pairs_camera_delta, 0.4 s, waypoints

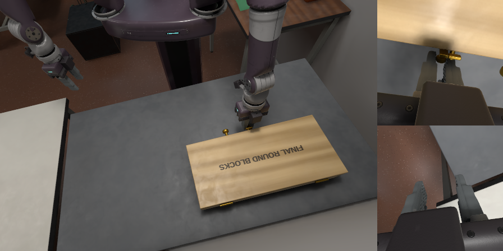R -440 -171 735, 10 46 88, -8 89 -45, 44. L 217 -5 692, 13 53 84, -97 24 0, 14. Base. Camera 1475, -10 -46 -88

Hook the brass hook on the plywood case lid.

R: position x=+0 y=+0 z=+0 rotation rx=+0.0 ry=+0.1 rz=+0.0 | L: position x=-1 y=+0 z=+1 rotation rx=+0.1 ry=-0.1 rz=+0.1 grip=+12 | base forward=+0 left=+0 turn_left=+0.0
